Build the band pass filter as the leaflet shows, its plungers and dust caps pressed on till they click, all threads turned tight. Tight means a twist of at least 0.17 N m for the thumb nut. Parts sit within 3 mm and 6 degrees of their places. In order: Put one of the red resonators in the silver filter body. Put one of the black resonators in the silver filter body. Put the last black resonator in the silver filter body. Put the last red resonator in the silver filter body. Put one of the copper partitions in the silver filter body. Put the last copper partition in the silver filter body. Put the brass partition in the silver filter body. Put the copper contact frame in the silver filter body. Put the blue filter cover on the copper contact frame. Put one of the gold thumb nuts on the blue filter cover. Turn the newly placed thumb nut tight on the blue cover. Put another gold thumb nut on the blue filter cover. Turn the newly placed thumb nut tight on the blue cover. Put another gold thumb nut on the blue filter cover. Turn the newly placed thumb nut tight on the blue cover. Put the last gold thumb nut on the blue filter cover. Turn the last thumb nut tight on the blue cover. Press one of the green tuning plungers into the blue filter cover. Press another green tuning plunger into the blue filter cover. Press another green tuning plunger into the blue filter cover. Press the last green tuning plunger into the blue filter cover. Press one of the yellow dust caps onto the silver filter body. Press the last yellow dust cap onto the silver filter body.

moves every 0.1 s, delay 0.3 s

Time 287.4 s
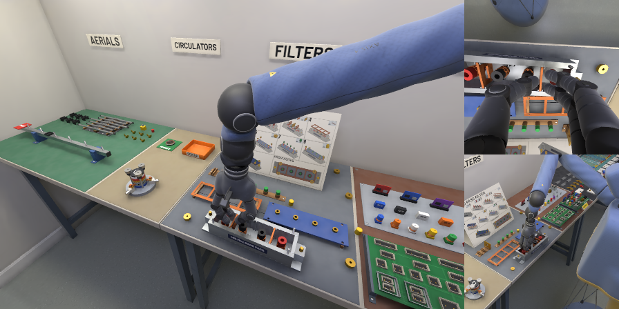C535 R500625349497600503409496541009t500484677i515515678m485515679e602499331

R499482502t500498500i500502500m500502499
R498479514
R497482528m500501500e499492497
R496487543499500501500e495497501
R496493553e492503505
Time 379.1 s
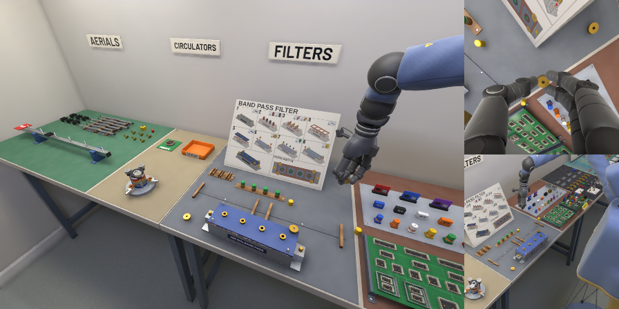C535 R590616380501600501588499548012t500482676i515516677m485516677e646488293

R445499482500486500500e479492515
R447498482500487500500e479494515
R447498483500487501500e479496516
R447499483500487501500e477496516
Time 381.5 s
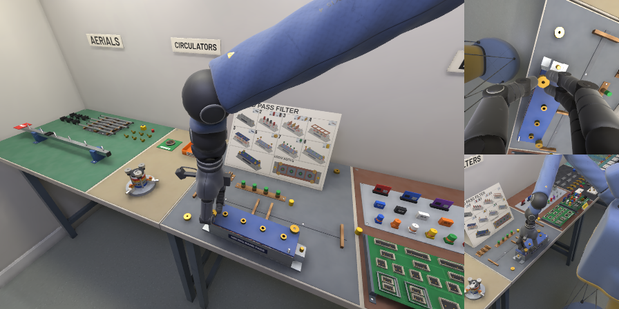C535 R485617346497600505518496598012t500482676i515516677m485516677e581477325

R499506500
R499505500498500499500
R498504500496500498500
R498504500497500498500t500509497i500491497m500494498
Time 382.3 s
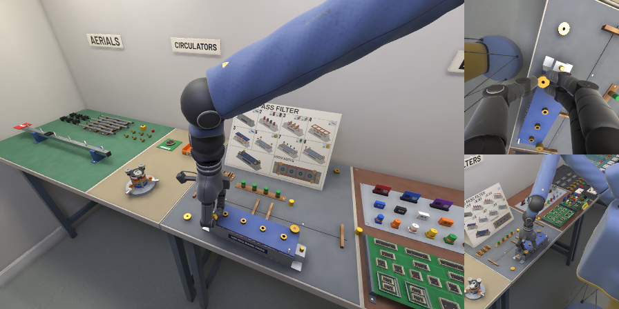C535 R485622346500600500517500598012t500482676i515516677m485516677e578480328

Rt500510496i500491496m500494497
R499500499500503500500t500511495i500490496m500493497
R499500499500520500500
R498499499500538499500t500511496
R498499500500547499500
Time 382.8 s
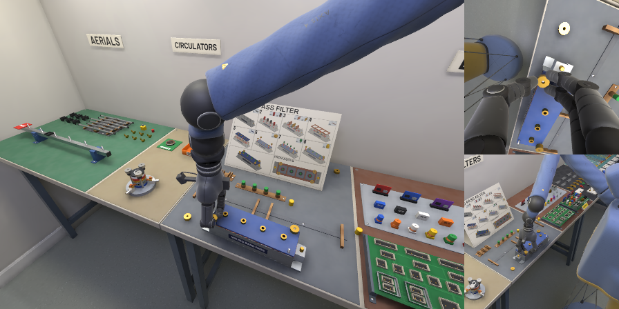C535 R485622346500600500518500598012t500482676i515516677m485516677e579481328

R498499500500548500500e506514507
R498499500500549500500
R499499500500549500500
R499499500500548500500e506515507
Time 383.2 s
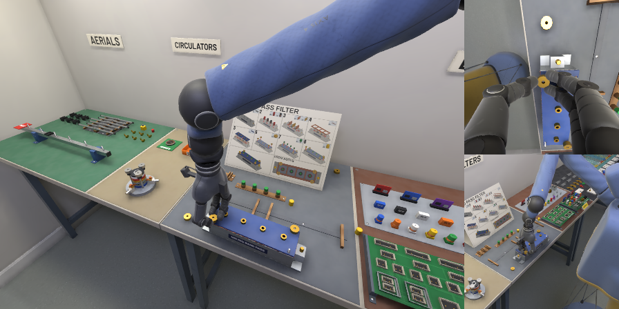C535 R485622346501600500567500575011t500482676i515516677m485516677e581486331

R499500500500548500500
R499500500500549500500
R499499500500548500500e505514505
R499499500500549499500
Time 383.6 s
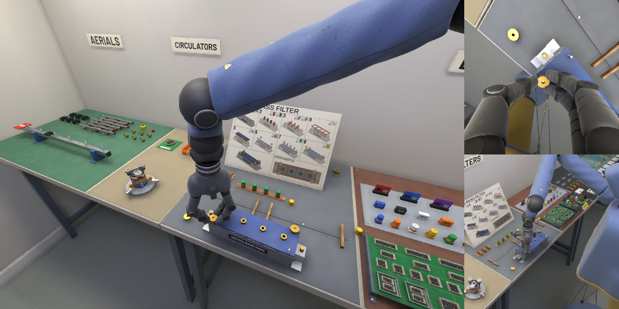C535 R485622347500600500599500512011t500482676i515516677m485516677e584492334

R499499500499549499500
R499499500500548500500e506515506
R500499500500548500500
R500499500500549500500e505512504
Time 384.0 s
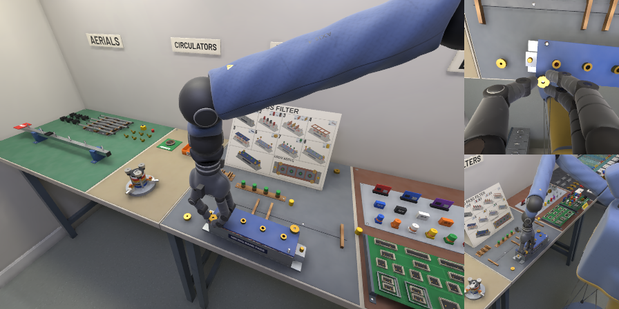C535 R485622347500600500582499443011t500482676i515516677m485516677e586498336

R500499500500548500500
R500499499500548500500
R500499499500548499500
R500499499500549499500e503511504
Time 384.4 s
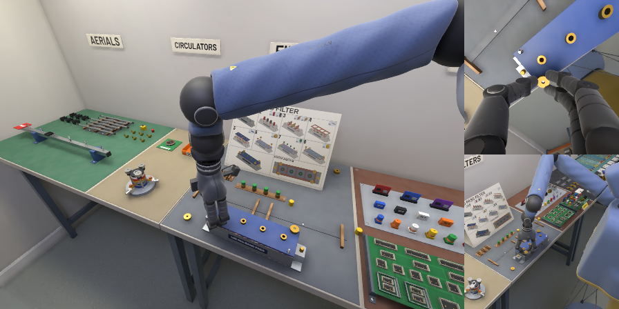C535 R485622348500600500524500403011t500482676i515516677m485516677e588503338

R500499499500548500500
R500499499500548500500
R500499499500548500500e502505501
R499499499499546500500e498488496
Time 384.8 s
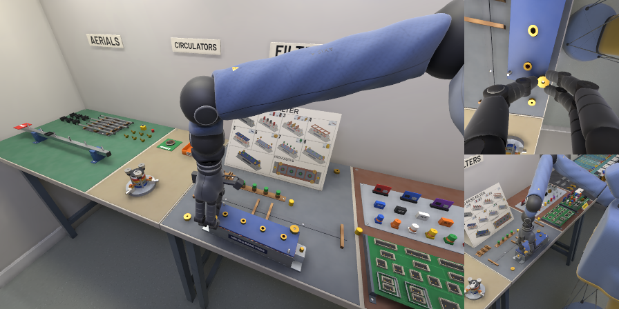C535 R485622348500600500454500411011t500482676i515516677m485516677e590508339

R499499498500545500500
R499499498500546500500e502502500
R499499499500548500500
R499499499500548500500e502507502
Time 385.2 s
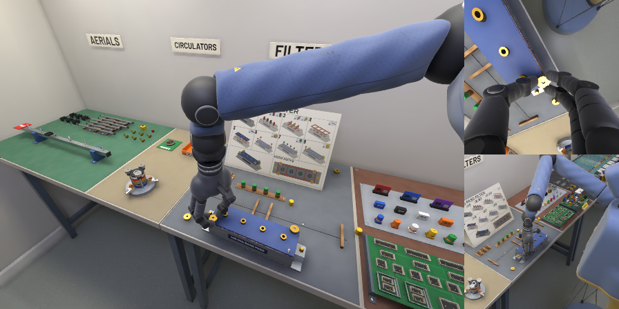C535 R486622347500600500408500461011t500482676i515516677m485516677e589507339

R499499498500546500500e499492497
R499499498500545500500e499491497
R499499499500546500500
R499499499500547500500e503511503
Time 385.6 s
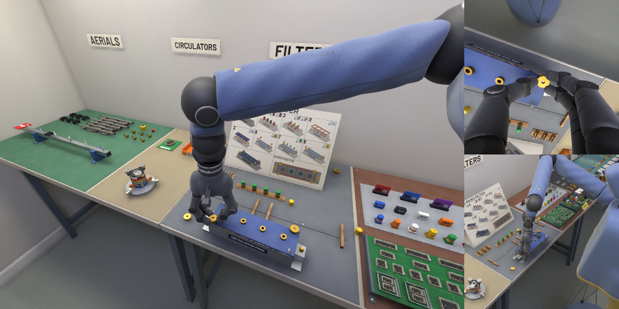C535 R486623347500600500405500530011t500482676i515516677m485516677e589508339

R499499499500539500500t500506497i500495498m500496499
R499499499500521500500t500501500i500499500m500499500
Rt500499500i500501500m500501500
Rt500498500i500502500m500502500
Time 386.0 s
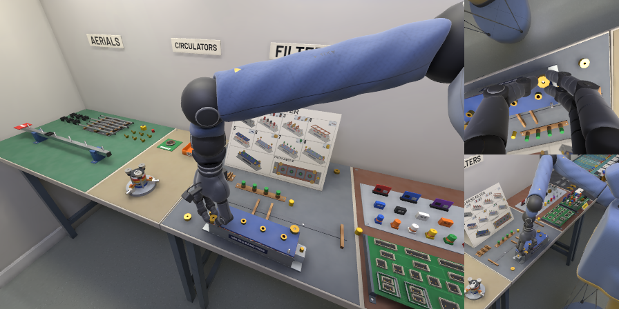C535 R486622346500600500444500583011t500482676i515516677m485516677e590509340

hold
hold
Rm500501500
hold
hold
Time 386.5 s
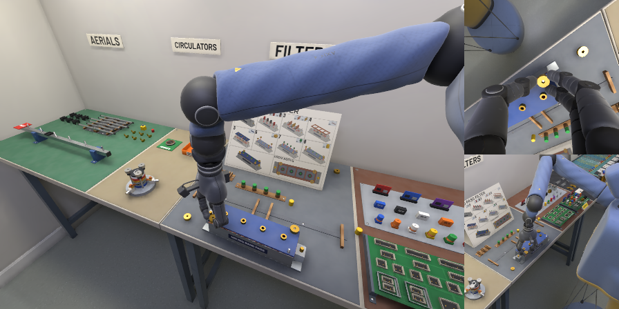C535 R486622346500600500454500589017t500480676i515519677m485518677e590510340

R499497500500480500500
R499495500500460500500e498488496
R499494500500452500500i500499499e498483494
R499495500500452499500
R499497500500451500500
R499499501500452500500t500499500i500501501m500501500
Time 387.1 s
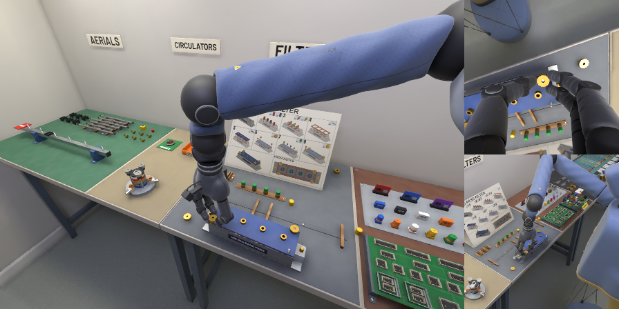C535 R486621347500600500419500559017t500479676i515519677m485519677e589505338

R499499501500452500500i500502501e498489496
R498499500500451500500i500502501m500502500
R498499500500451500500m500502501
R498499500500452500500t500499501e497489495
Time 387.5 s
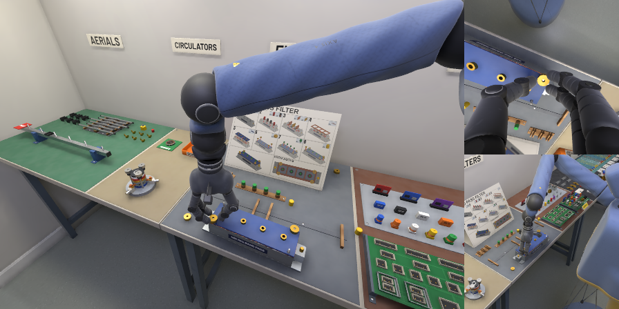C535 R486621347500600500400500491018t500479676i515520677m485519677e588501337

R498499501501452500500
R498499500501451500500t500499500
R498499500500451500500e496488495
R497499500500452500500
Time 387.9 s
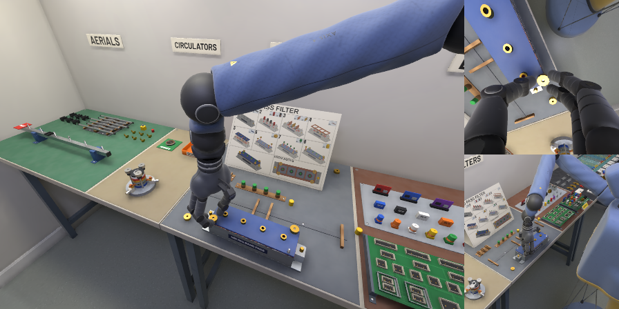C535 R486620348500600500431500427021t500478677i515520678m485521678e586495335

R498499500500452500500
R498499499500451500500e495487495
R498499499500452500500
R497498499500452500500
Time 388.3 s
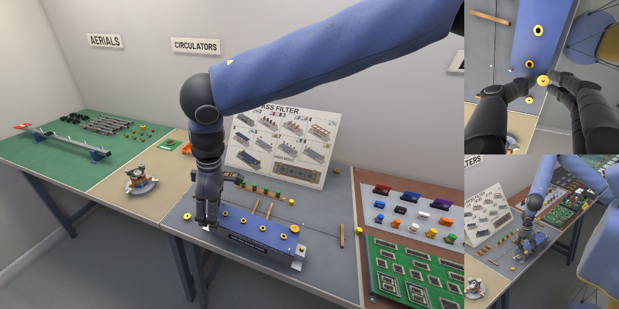C535 R485620348500600500498500400021t500477676i515520678m485521678e584490332

R497499498500451500500e494488494
R498499499500450500500
R498499498500449500500e493485492
R498499498500450501500
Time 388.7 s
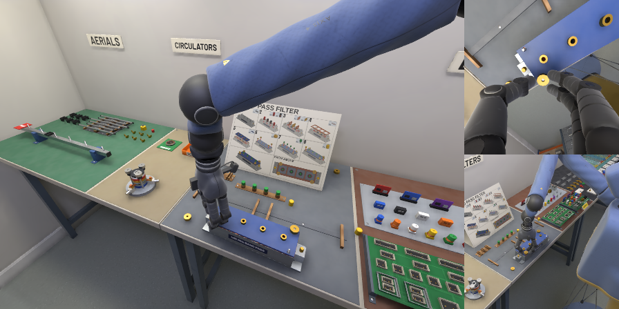C535 R485621347500600499564499423021t500477676i515520678m485521678e580484330

R499499498500449501500
R499499498500450500500e492486492
R499499499501449500500
R499499498500450500500
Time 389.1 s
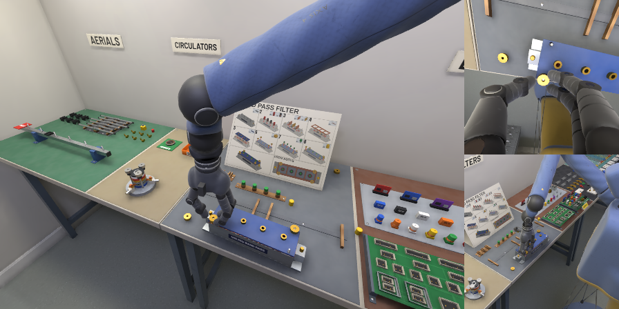C535 R484621347500600499599500488021t500477676i515520678m485521678e577478327

R499499498500449500500e491486491
R500500499500449500500
R500500499500450500500
R501502499500450500500e490489493
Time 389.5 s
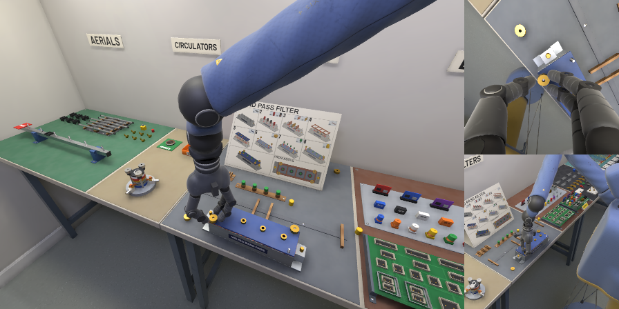C535 R485621346501600499580500560021t500477676i515520678m485521678e572471323

R500504499500450500500
R500504498500458500500t500504500i500496500m500495500
R500502499500478500500
Rt500504500i500496500m500499500
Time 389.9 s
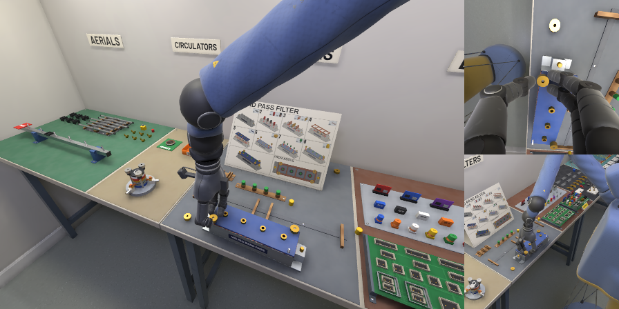C535 R485622347501600500518500598021t500477676i515520678m485521678e567466319

R499499499t500502500i500499500m500498499
Rt500507497i500495498m500494497
Rt500511496i500493497m500490497
Rt500510496i500493497m500491497
Rt500510496i500493498m500491497
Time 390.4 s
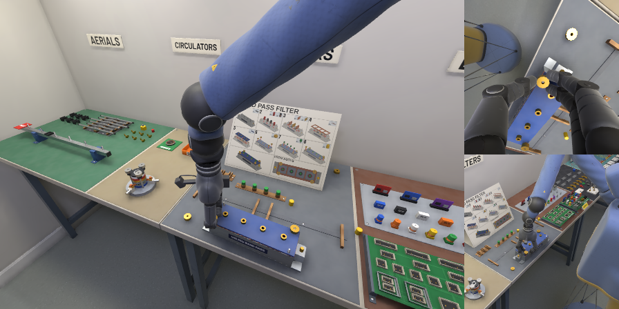C535 R485622346501600500499500600015t500481676i515517678m485519678e566465318

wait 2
R499499500500521500500e505505504
R498499500500542500500
R498499500500550500500t500511496m500490497
R498499500500550500500t500512495i500492497m500489496e512515511
R498499500500550500500t500514495i500491497m500488496
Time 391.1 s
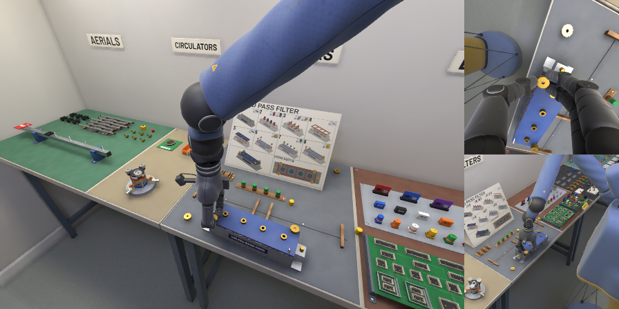C535 R485623347501600499529500596013t500481676i515516678m485518678e568467320

R498499500500550500500t500515494i500490496m500488496
R499499501500551500500m500487495e511516509
R499499501500552500500
R499498501500551499500
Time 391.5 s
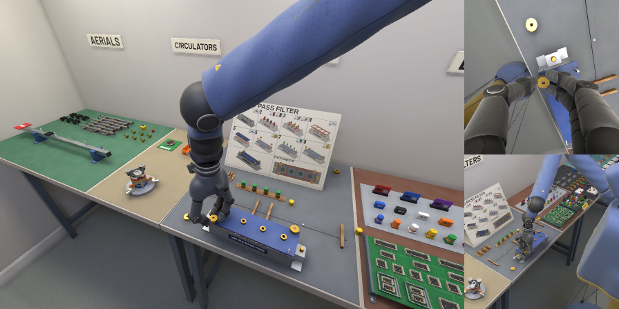C535 R485623347500600499586500551013t500482676i515516677m485518678e573474324

R499499501500551500500e510516509
R500499501500551500500
R500498500500551500500
R500499500500550500500e509515507
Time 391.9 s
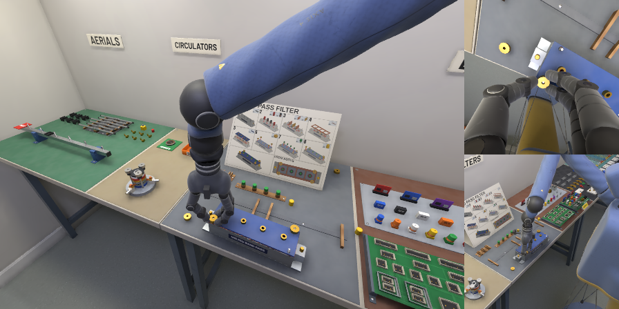C535 R485623347500600499597500477012t500482676i515516677m485518678e577480328

R500499500500550499500
R500498500500549499500
R500499500500548500500e509514506
R501499500500549500500
